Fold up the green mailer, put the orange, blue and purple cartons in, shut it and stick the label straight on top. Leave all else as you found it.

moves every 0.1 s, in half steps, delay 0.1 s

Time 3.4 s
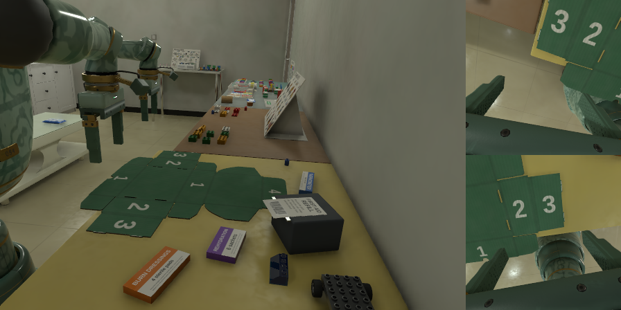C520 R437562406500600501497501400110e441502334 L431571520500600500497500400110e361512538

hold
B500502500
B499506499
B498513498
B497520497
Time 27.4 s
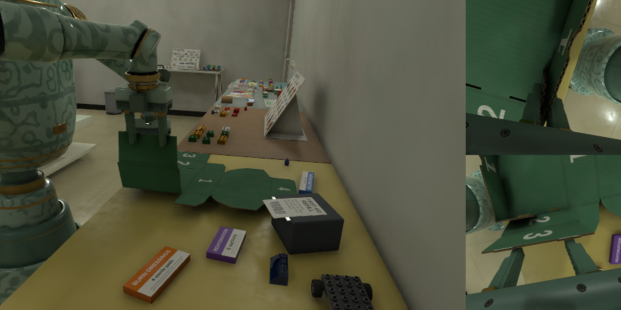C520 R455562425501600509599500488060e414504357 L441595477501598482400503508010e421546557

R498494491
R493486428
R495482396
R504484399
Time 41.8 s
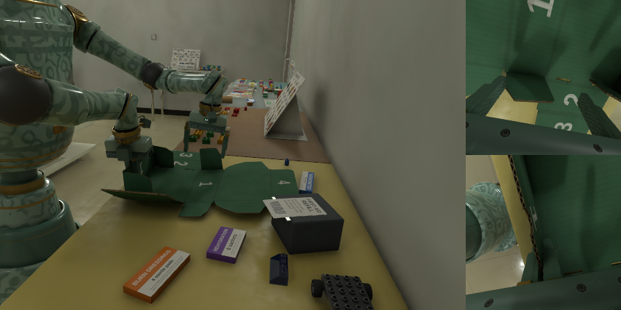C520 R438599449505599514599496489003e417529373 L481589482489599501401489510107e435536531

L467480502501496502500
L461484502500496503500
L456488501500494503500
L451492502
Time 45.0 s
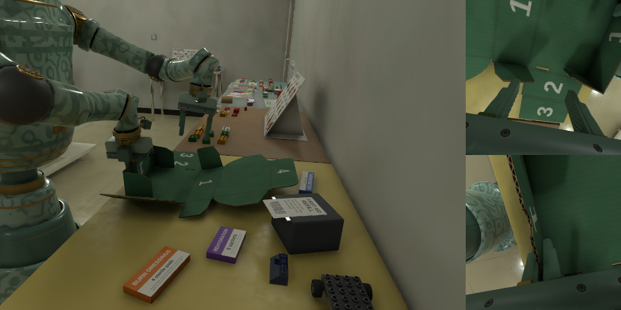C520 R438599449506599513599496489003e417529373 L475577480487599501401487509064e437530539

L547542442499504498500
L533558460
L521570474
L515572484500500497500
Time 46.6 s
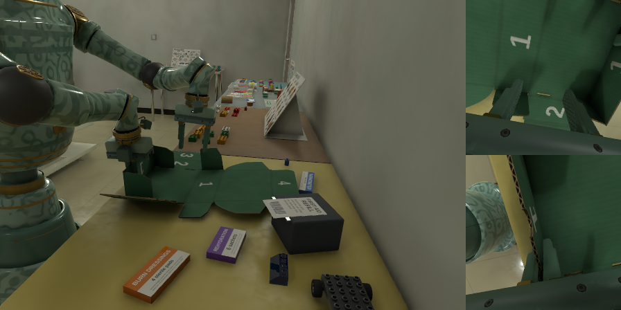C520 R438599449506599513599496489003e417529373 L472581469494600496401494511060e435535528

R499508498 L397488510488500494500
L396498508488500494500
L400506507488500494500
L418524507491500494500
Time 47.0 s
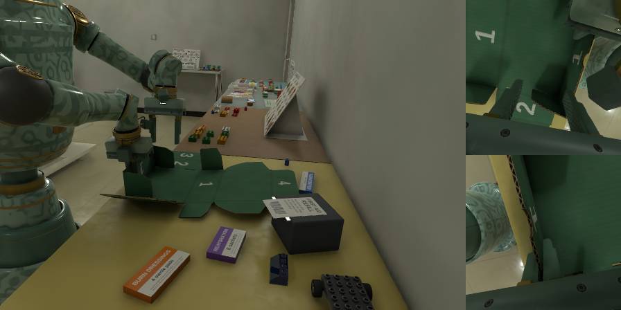C520 R438599449506599514599496489003e417529373 L451578471500599487401501511060e430540543

L439544506493500498500
L468562504e454550509
L488572501
L497570500
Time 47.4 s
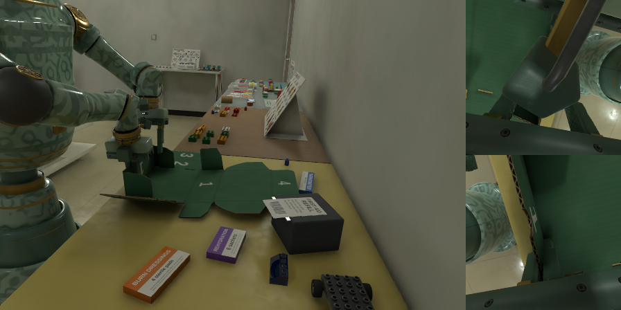C520 R438599449506599514599496489003e417529373 L440588472501598482401503511060e421549550

L498560501
L498536501
L500514500
hold
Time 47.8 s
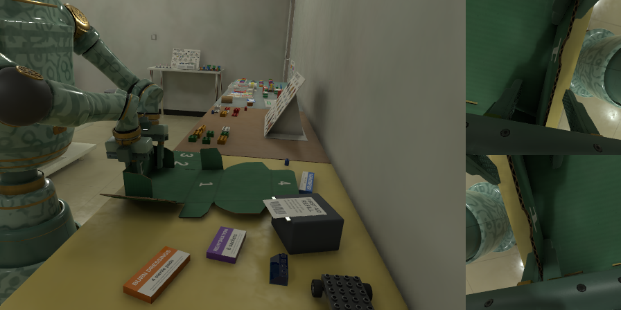C520 R438599449506599514599496489003e417529373 L440599472501598482401503511060e416555549

hold
L500498500500500500460
L499498498500500500460
L499500498502500499460
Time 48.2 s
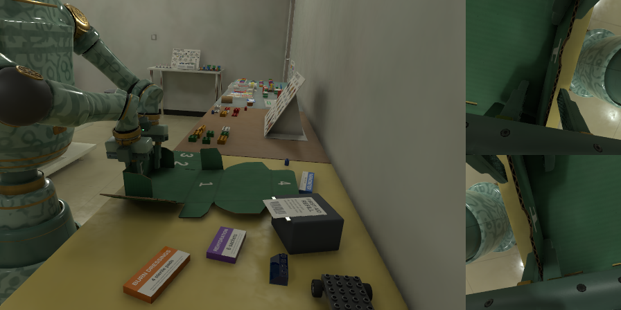C520 R438599449506599514599496489003e417529373 L440598472501598482401503511028e415555549

L500500500502500499480
L500500500500500500500
hold
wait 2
R499478498500500500540
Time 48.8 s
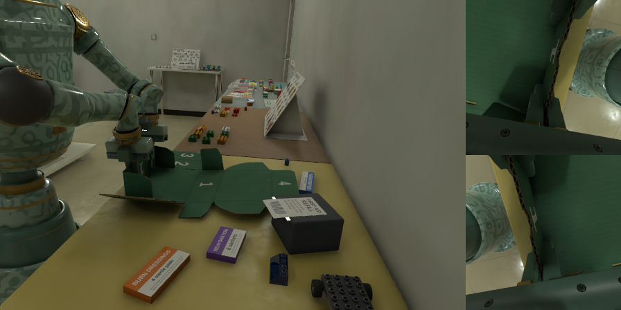C520 R438599449506599513599496488003e417529373 L440599472502598483401504511003e415555549

R499446498500498500540
R502412499502500499540
R505402494500500500538
R519422476498502501500
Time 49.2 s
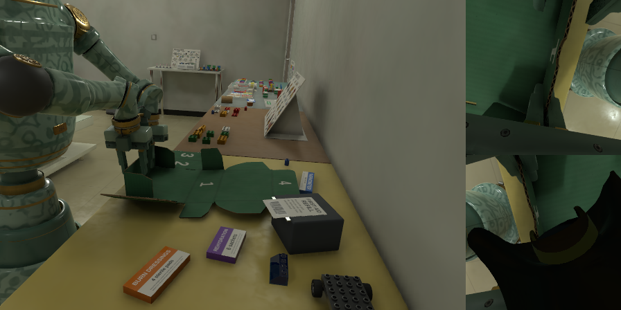C520 R438589449506599514599495489053e419523371 L440599472502599483401504511003e416555549

R537454452497502502500
R551484432495502504500
R562498419495504506500
R568504414495504506500
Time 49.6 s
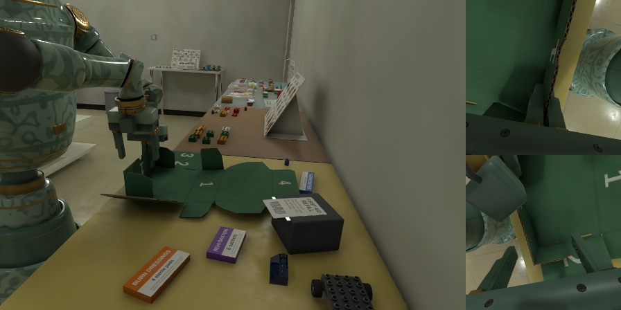C520 R445578439505599512599496488080e418514365 L440599472502598483401504511003e416555549

R567506412495504504500
R567506412494504502500
R565508414495504504500
R562518423495504504500
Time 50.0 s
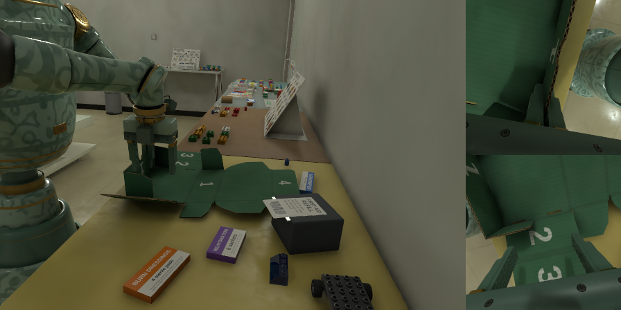C520 R459579421501600508599500485080e414513360 L440599472502599483401504511003e416555549

R553534438494502502500
R540554463
R525570484
R515572496
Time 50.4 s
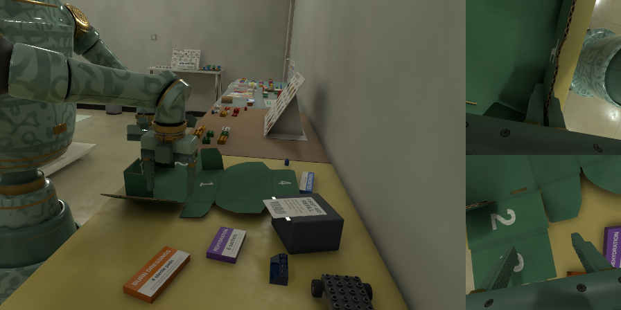C520 R471587407499600506599502483080e415517362 L440599472502599483401504511003e416555549

R510566500
R504554502
R500540503
R498522501
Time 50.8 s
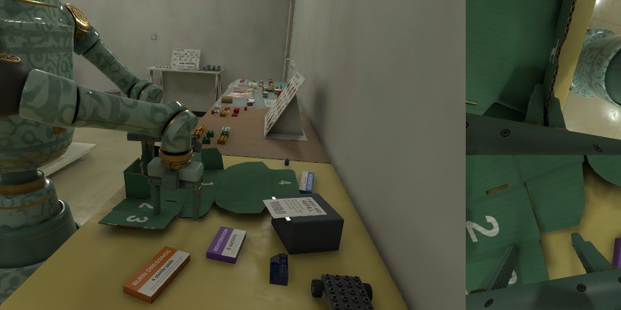C520 R473600407499600505599502483080e415524366 L440599472502598483401504511003e416555549

hold
hold
R499506506500490500500
R500508510501482502500
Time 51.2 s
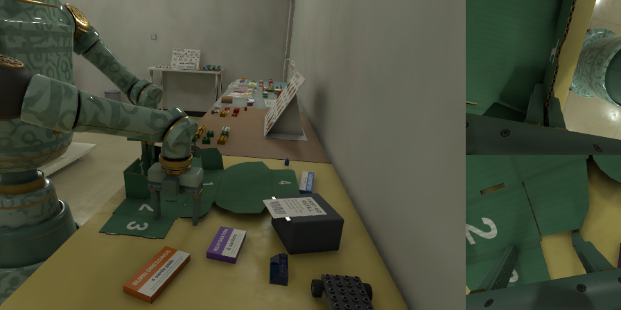C520 R473602407499600505599502483080e415525367 L440599472502598483401504511003e415555549

R499508508501484502500
R499508508502488499500
R497506510500492497500
R497504510501496492500
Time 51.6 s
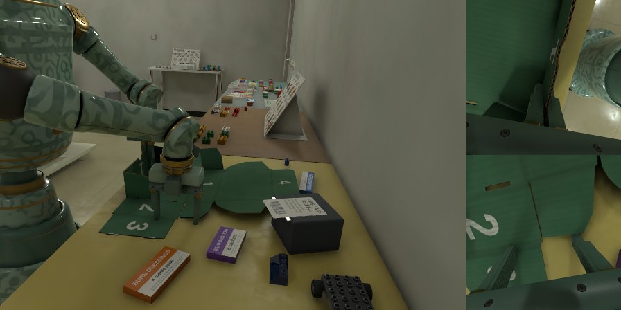C520 R473603407498600505600503493080e416526368 L440599472502598483401504511003e415555549

R498500507502498486500
R498498507501496482500
R498496507500494477500
R495496506501494474500
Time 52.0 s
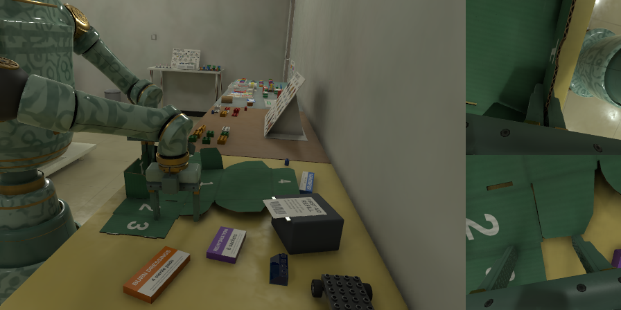C520 R473602408506600504600495495080e414525365 L440599472502598483401503510003e415555549

R493494508501490472500
R492494509501488472500
R493498508501490482500
hold
